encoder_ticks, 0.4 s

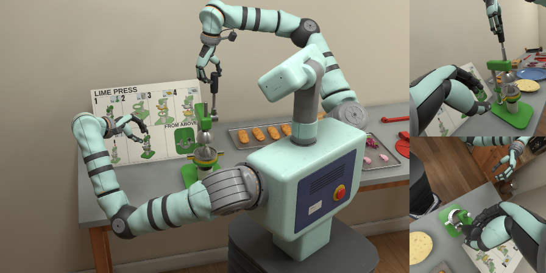R joints 130 43 -93 73 -81 108 124, 444 -50 421, -11 -45 -89, 19 87 -46, 24, tips 14 22 105, 18 58 105, 3 60 105. L joints 43 41 10 93 142 -118 36, 461 224 299, -27 -59 -77, -61 72 -34, 27, tips 12 -19 104, 18 -59 105, 4 -59 105. Torso joints 309. Base. Camera -635 851 1103, 66 -52 -54, -62 -78 0
3527,2539,992,2879,1121,3279,3455,24,14,22,105,18,58,105,3,60,105,2541,2510,2160,3112,3662,702,2453,27,12,-19,104,18,-59,105,4,-59,105,309,0,0,2048

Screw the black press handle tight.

3533,2547,983,2890,1109,3260,3594,29,14,19,104,19,60,105,3,61,105,2541,2510,2160,3111,3662,702,2453,27,12,-19,104,18,-59,105,4,-59,105,309,0,0,2048
